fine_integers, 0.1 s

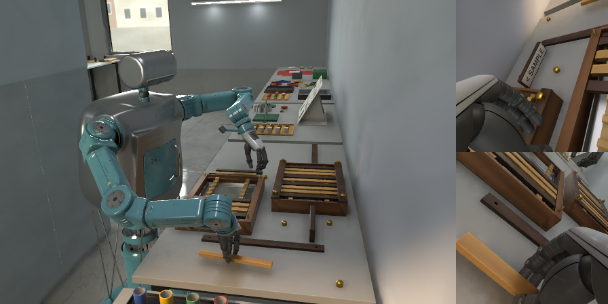R 570 -259 38, 1 0 -100, -12 99 0, 17, tips 15 30 124, 24 62 125, 6 63 125. L 458 180 137, 0 0 -100, -94 34 0, 25, tips 15 -26 124, 23 -67 125, 6 -67 125. Base. Camera 1031 -1109 686, -45 83 -33, 89 46 -4
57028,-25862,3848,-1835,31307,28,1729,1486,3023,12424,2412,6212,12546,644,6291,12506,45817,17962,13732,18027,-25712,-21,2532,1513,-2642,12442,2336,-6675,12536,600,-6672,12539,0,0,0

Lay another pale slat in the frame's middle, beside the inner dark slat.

57030,-25869,4482,-1839,31315,35,277,1597,4293,12098,2276,5547,12362,610,5689,12288,45828,17959,13713,18027,-25712,-21,2568,1532,-2646,12446,2334,-6682,12535,601,-6679,12536,-9,19,-1
